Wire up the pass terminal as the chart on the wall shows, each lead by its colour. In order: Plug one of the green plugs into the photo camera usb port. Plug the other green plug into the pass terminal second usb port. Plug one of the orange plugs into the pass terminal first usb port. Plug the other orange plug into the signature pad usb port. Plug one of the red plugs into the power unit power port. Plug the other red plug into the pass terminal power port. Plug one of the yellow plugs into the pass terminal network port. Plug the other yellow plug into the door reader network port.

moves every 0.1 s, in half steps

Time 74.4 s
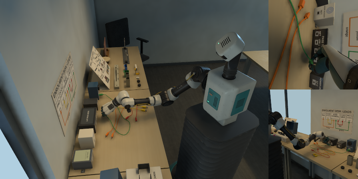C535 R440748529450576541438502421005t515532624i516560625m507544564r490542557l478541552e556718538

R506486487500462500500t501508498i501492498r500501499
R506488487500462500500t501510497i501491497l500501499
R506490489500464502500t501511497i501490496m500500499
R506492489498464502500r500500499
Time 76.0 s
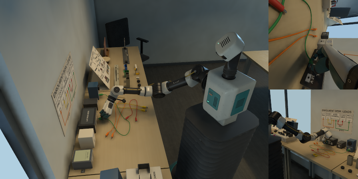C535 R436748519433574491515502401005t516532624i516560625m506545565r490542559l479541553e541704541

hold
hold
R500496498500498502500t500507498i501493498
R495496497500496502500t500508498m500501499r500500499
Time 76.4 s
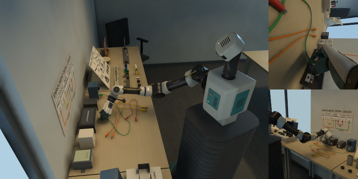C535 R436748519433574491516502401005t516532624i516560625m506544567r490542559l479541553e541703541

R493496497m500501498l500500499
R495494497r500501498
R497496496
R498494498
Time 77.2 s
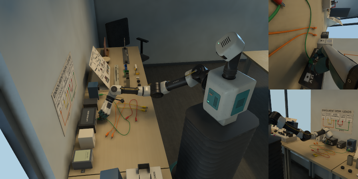C535 R433748519433574490517502401004t517533624i516560625m506545564r490543557l478541552e537700538

Rt501512496i502487496
Rt500514496i502486495
Rt501515495i503484494
Rt500516495i503483494
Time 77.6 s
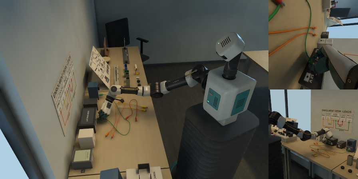C535 R433748519433574490517502401004t517533624i516559625m506545563r489543557l478542551e537700537

Ri503484494r500501499
hold
Rt500517494i502482493
R498496500t500518494m500501500
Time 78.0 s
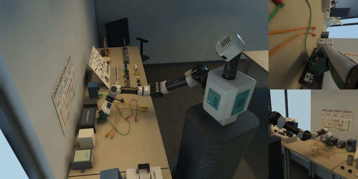C535 R433748519433574490517502401004t517533624i516559625m506545563r490543556l478542551e537700537

R496496501i503481493
R494494499
R492494499
R492496499
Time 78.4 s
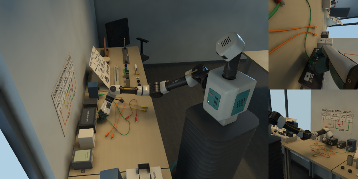C535 R432748519434574490517502401004t517534624i516560625m506545563r490543556l478542551e536699536

R492496499
hold
R494494499
hold
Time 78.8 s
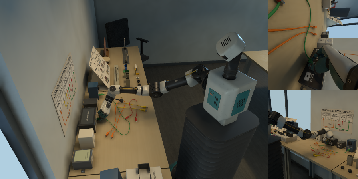C535 R432748519434574490517502401004t517534624i517560625m506545563r490543556l478542551e535698536

hold
R498496498t500509497i501490497
R502496500t500499500i500499500
Rt500498500i500502500
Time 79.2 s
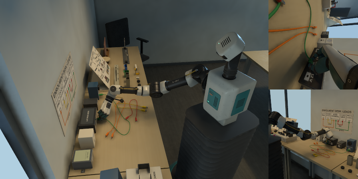C535 R432748519433574490517502401006t517532624i516561626m506545563r490543556l478542551e536699536

R502496500t500496500i500504500
R510496498500504498500t500496500i500504500
R522496499497510496500t500497500i500503500
R528496500497512494500t499499500i499503500m500500502r500499502l500499501
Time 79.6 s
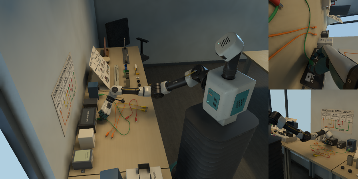C535 R434749519434575493512501401012t517528624i516565626m506545563r490543556l478542551e539702539

R528496500497512494500t499499500m500499506r500498506l501498505
R518496497t498499500r500499504l500499503
Rm500499507r500498506l501499505
Rr500499505l501499504
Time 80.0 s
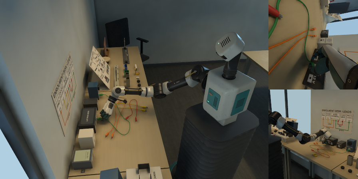C535 R437749519436576495508500400013t515528624i516567626m506544570r490541562l478540556e543705542

Rm500499504l501499504
Rm500500502
Rm500500502r500500501l500500501
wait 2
R502498502m500500501
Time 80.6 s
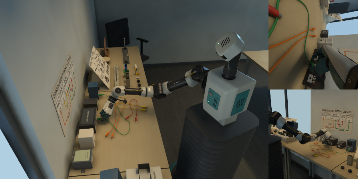C535 R437749519436576494508500400013t515528624i516567626m506544574r490541566l478539559e543705542

R500502502t500503501i500494500
R500500502
Rt500504500i500494499
Rt500506500i501493500
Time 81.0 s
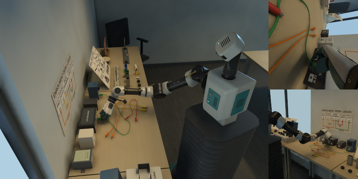C535 R437749519436576494508500400006t515531625i516561625m507544574r490541566l478539559e543705542

Rt500506500
R504496499i501495500
Rt500502499
Rt500506498i501492497m500500499r500500499
Rt500508497i501490497m500500497r500500497l501500497
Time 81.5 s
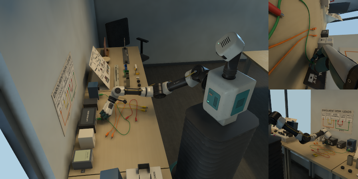C535 R437750519436576494508500400000t516535624i517556626m507544574r490541566l478539559e543705542

R501494496
R499490494t500508498i501492498m500500497r500500497
R495490495t500509497i501491497m500500497r500500497l501500498
R491492495t500511497i501490496m500500497l501501498
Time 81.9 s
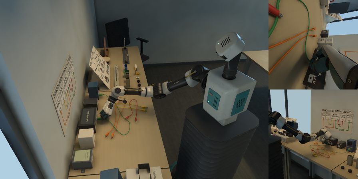C535 R437749519436577494508500400000t516536624i517553625m507544570r490540562l479539556e542705541

R487494496t501513496i502489495m500500497r500500497l500501498
R483492497t500515495i502487495m500500497r500501497l500500498
R481492497t501516494i503486494m500500497l500500498
R481494497m500500497r500501497l500501498
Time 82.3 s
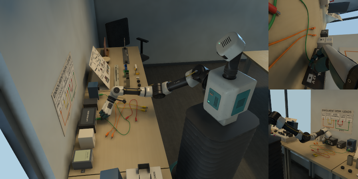C535 R436749519436577494509499400000t517537624i517553625m507544567r490541559l479540553e540703539

R484494499t500515495m500500497l500501498
R486496498r500501498
hold
Rm500501499r500501499l500501499
R488496498
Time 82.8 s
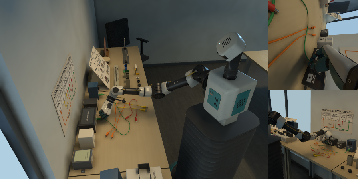C535 R435749519437577494508500400000t520538624i520554626m507545563r490542556l478542551e539702538

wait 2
R494496499
R502496498
R506496497
R508496499
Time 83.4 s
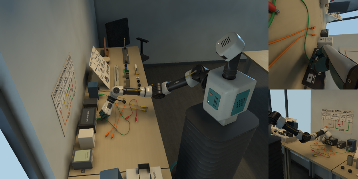C535 R435749519436577495508500400000t519538624i520554626m507545563r490542556l478542551e541704540

R506496497
R502496498t498512496i499487495
R500496498t498507498i498492497r499501500
Rt498509497i499490496
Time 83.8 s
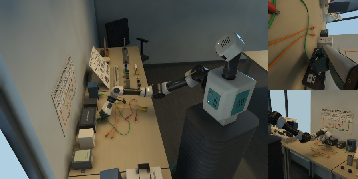C535 R436749519436577494508500400000t517537624i518554626m507545563r490543556l478542551e541704540

Rt499511496i501488495
Rt499513496i501486495
hold
Rt499508497i501492497m500500502r500499502l500499501
R500494500t499498499i500504499m500500504r500499503l501498505
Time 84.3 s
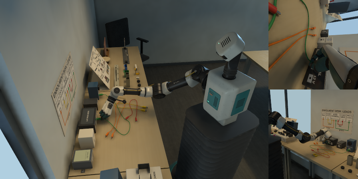C535 R436749519436577494508500400000t516537624i517554626m507545564r490543557l478541551e541704540

Rt499491500i499512500m500498508r501498508l500499506
R502494500t498490500i498513500m500499509l501498507
R504488499t498489501i498513500r500499505
R506480499t499494500i499505500m500500502r500499503
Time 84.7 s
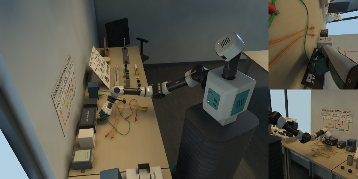C535 R436748519436576494508500400014t515527624i515567625m507544573r490541564l479539559e541704541

R510472498t500499500i500501500m500500501l500500501
R512468498
R520460499i500499500
R526452498i500499500
